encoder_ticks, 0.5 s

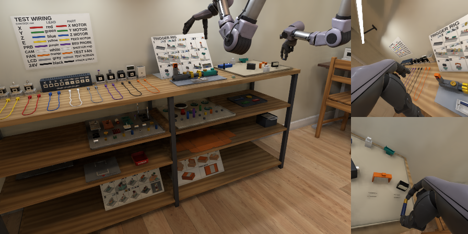R joints 4 9 93 -12 -65 36, 498 -376 939, 1 1 -100, 85 -53 0, 25, tips 14 18 124, 23 72 126, 5 43 67, -12 41 60, -27 38 54. L joints 10 16 130 155 106 -143, 472 334 1141, 12 23 -97, -62 -74 -25, 96, tips 15 12 123, 26 -105 124, 5 -106 125, -16 -106 122, -40 -102 103. Torso joints 701. Base. Camera -719 977 1236, 85 -35 -39, -40 -91 -5
2089,2146,3107,1915,1305,2461,25,14,18,124,23,72,126,5,43,67,-12,41,60,-27,38,54,2164,2235,3529,3811,3255,415,96,15,12,123,26,-105,124,5,-106,125,-16,-106,122,-40,-102,103,701,0,0,2048

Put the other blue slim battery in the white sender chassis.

2114,2100,3092,1760,1190,2683,10,15,24,123,22,66,125,5,43,67,-11,41,59,-27,38,54,2165,2235,3529,3812,3255,415,96,15,12,123,26,-105,124,5,-106,125,-16,-106,122,-40,-102,103,701,0,0,2048
